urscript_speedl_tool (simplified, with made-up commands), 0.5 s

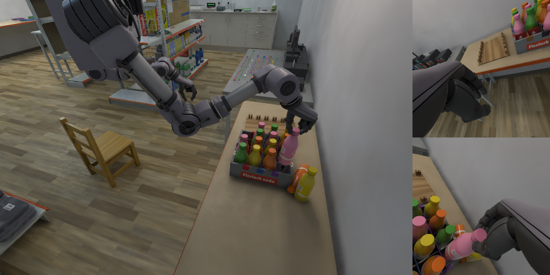R 314 434 580, 0 100 0, 98 0 19, 21, tips 15 30 124, 22 66 125, 5 66 125, -12 42 56, -28 40 51. L -113 531 1035, 7 99 -10, -98 5 -17, 20, tips 15 -29 124, 22 -64 125, 5 -65 125, -11 -41 66, -27 -38 60. Base. Camera 1496, -1 62 78, 100 2 0

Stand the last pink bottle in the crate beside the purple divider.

right: speedl(in_tool([0.000, -0.003, 0.058, -0.03, -0.05, 0.00]), a=5)
right: rq_move(237)
right: set_thumb([0.000, 0.000, 0.000])
right: set_index([0.000, 0.000, 0.000])
right: set_middle([0.000, 0.000, 0.000])
right: set_ring([0.000, 0.000, 0.000])
right: set_little([0.000, 0.000, 0.000])
left: speedl(in_tool([0.000, 0.000, 0.000, 0.00, 0.00, 0.00]), a=5)
left: rq_move(200)
left: set_thumb([0.000, 0.000, 0.000])
left: set_index([0.000, 0.000, 0.000])
left: set_middle([0.000, 0.000, 0.000])
left: set_ring([0.000, 0.000, 0.000])
left: set_little([0.000, 0.000, 0.000])
set_base([0.000, 0.000, 0.000])
